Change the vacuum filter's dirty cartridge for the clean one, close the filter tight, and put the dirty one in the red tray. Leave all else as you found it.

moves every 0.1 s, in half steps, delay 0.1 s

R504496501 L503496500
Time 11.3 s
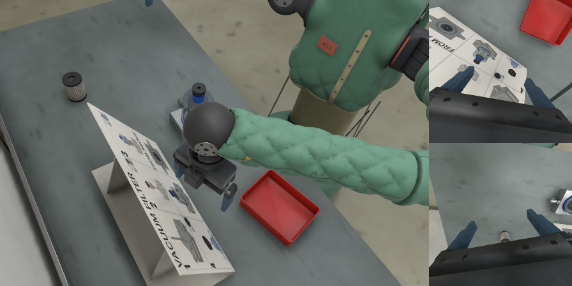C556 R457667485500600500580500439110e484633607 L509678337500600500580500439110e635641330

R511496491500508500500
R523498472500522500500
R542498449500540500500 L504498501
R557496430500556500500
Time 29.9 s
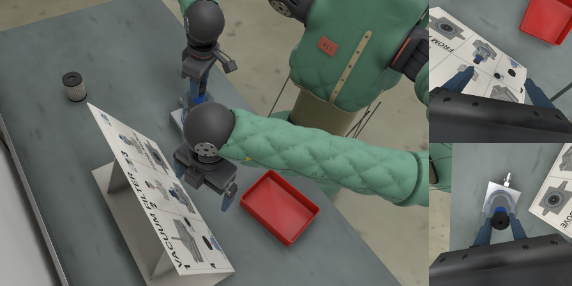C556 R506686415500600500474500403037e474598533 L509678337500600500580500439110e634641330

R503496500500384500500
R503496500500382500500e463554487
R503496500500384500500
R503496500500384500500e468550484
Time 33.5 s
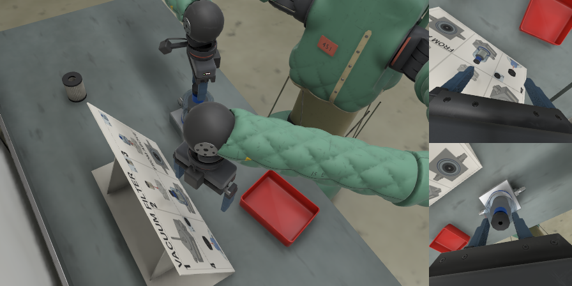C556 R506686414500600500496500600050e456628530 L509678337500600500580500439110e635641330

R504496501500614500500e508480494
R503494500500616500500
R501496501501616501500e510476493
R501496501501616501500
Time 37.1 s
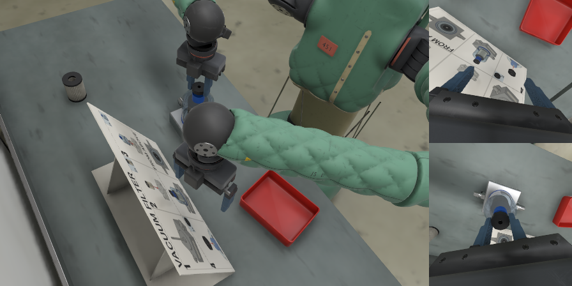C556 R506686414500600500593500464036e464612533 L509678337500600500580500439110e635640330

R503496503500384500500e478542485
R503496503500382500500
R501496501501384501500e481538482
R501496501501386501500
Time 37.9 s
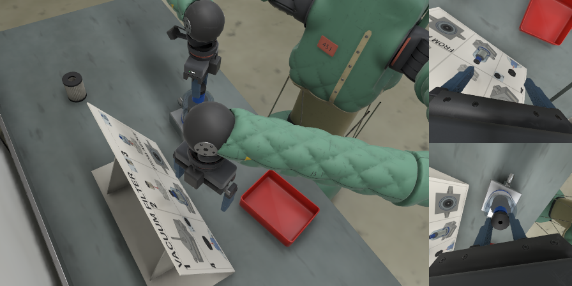C556 R506686414501600500516500599035e457627531 L509678337500600500580500439110e634640330

R500496500499384501500e487534485
R500496500499382501500
R500496500499384501500e488534483
R500496500499382501500
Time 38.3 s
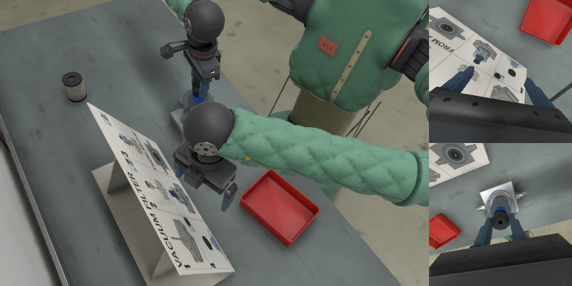C556 R506686415500600500446500584035e455631530 L509678337500600500580500439110e634641330

R500496500500392500500e490530485
R501496499500430500500
R501496499499474501500
hold
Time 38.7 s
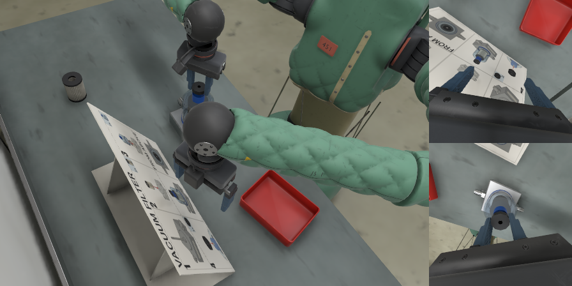C556 R506686415500600501407500537035e454636529 L509678337500600500580500439110e634641330

hold
R501496499500500500515
hold
hold
R503496500
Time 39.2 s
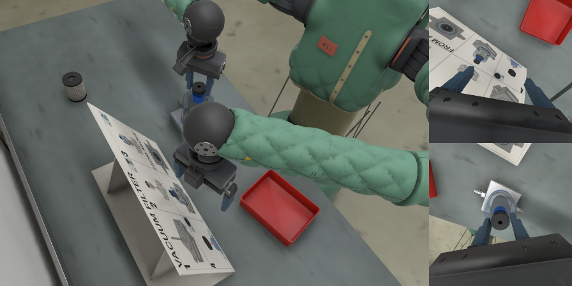C556 R506686414500600501407500536050e454636529 L509678337500600500580500439110e634641330

R504496501499508501500
R504496501500548500500
R503496500500590500500e504488496
R503496500500612500500
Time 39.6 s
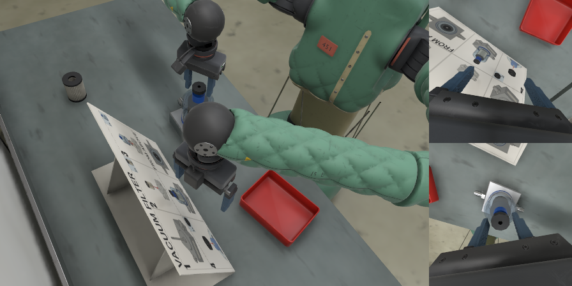C556 R506686414500600500412500548050e454635529 L509678337500600500580500439110e635641330

R503498500500616500500e506484497
R503496500500616500500
R501498501500618500500e507480496
R504496501500614500500
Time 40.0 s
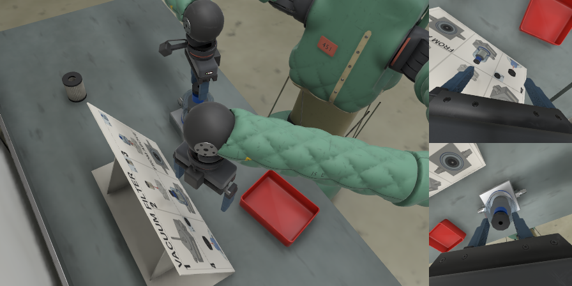C556 R506685414500600500485500599050e456628530 L509678337500600500580500439110e634641330

R504496501501616501500e508478494
R503496500501614501500
R503496500500616500500e510478493
R503496500500616500500
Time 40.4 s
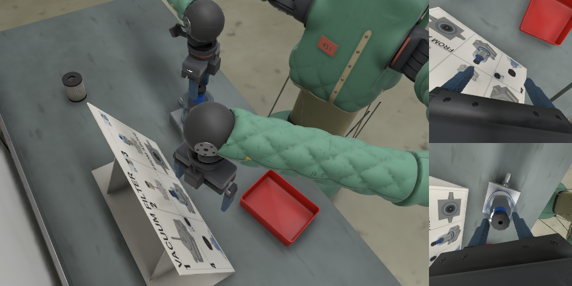C556 R506686414500600500555500584050e458624531 L509678337500600500580500439110e635641330

R501496501500616500500e511476494
R501496501500616500500
R503498500500618500500e514474491
R506496500500616500500
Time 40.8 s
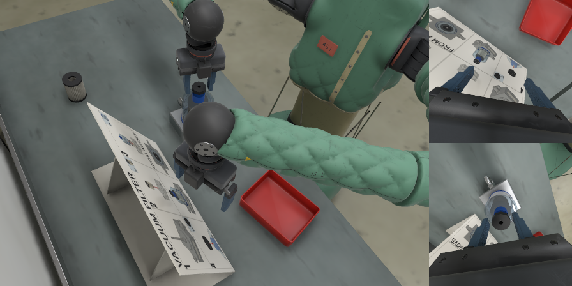C556 R506686415500600500599500515050e461618532 L509678337500600500580500439110e634641330

R504496501500618500500e517470491
R501496501501616501500
R501496501501614501500e519468488
R503496500500616500500
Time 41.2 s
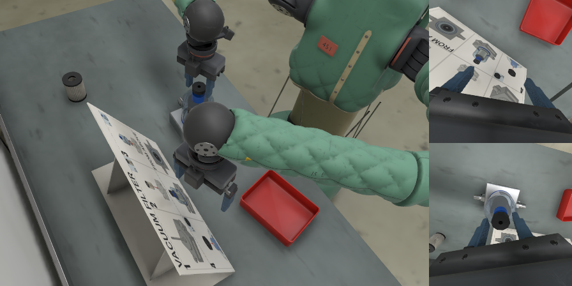C556 R506686415500600500577500436050e466610533 L509678337500600500580500439110e635641330

R503498500500616500500e522464491
R503496500499616501500
R504496501499616501500e529458486
R504496501500616500500
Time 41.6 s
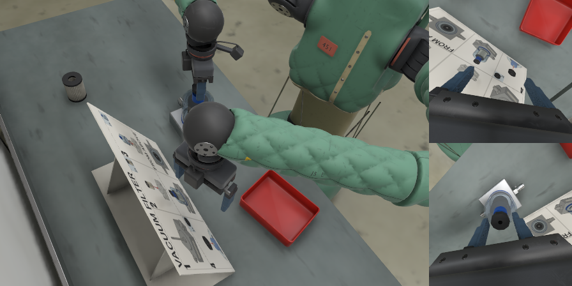C556 R506686414500600500494500400050e473598533 L509678337500600500580500439110e634641330

R503496500500616500500e533454482
R503496500500614500500
R501496501500606500500
R501496501500568500500
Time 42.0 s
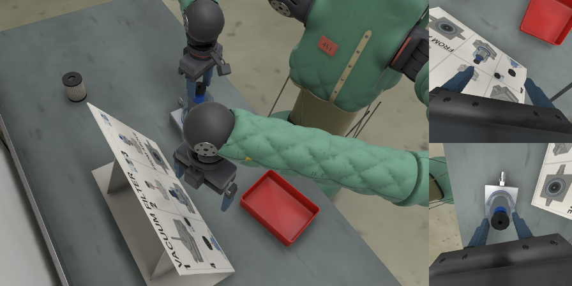C556 R506685414501600500422500437050e482587532 L509678337500600500580500439110e634641330

hold
R503498500500504500500
R503498500500500500460
R504498501500500500460
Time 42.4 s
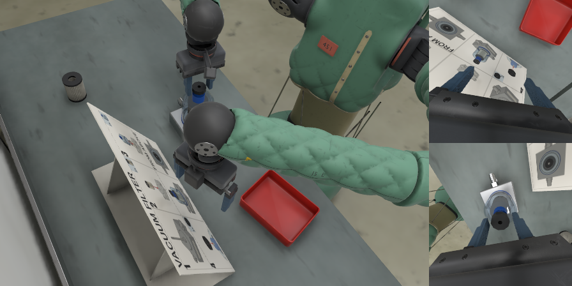C556 R506685414501600500411501455050e484585531 L509678337500600500580500439110e634641330

R504496501499500501460
R503496500500500503463
R503496500501492501500
R503496500500454500500e468534490
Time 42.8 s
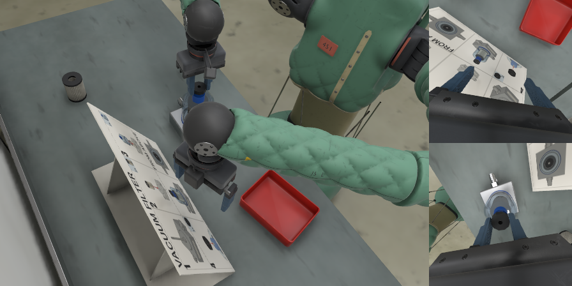C556 R506686415500600500411500454036e484585531 L509678337500600500580500439110e634641330

R503496500500410500500
R503496500500388500500
R503496500499384499500e447564492
R503496500499382499500
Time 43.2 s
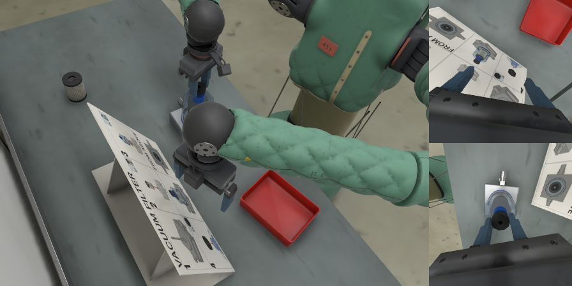C556 R506685415500600500453500412036e475595532 L509678337500600500580500439110e634640330

R503496500499380499500e454562490
R503496500500382500500
R503496500500386500500e466552487
R503496500500386500500
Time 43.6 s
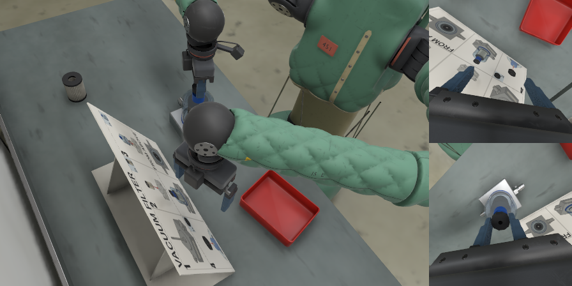C556 R506685414500600500527500404036e470604533 L509678337500600500580500439110e635640330

R503496500500382500500e470550488
R503496500500382500500
R503496500500384500500e474544487
R503496500500382500500
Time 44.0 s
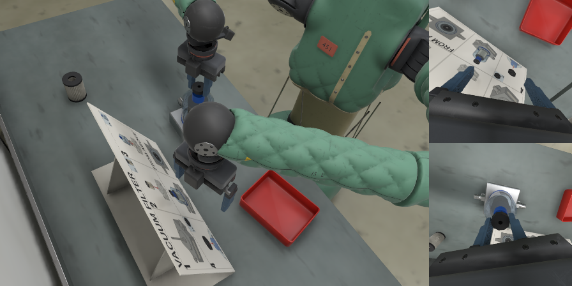C556 R506685414500600500593500464036e463614532 L509678337500600500580500439110e634641330

R501496501500384500500e478540485
R501496501500386500500
R501496501500386500500e481538485
R501496501500384500500
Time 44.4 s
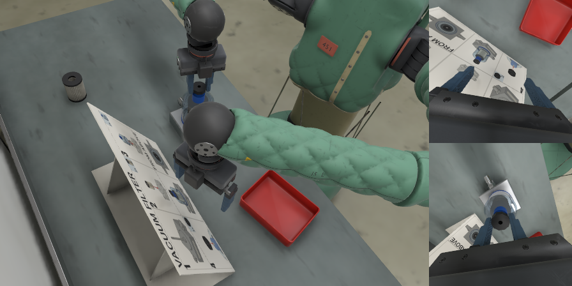C556 R506685414500600500593500536036e460620532 L509678337500600500580500439110e635640330

R501496501500384500500e484536485
R501496501500386500500
R501496501500384500500e487534485
R501496501501384501500
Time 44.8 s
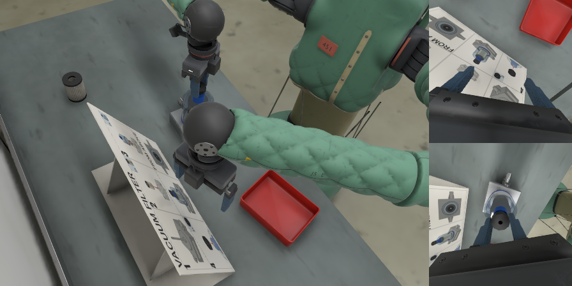C556 R506685414500600500536500593036e457626531 L509678337500600500580500439110e634640330

R501496501501382501500e487532482
R501496501500382500500
R501496501500384500500e488532483
R503496500499386501500
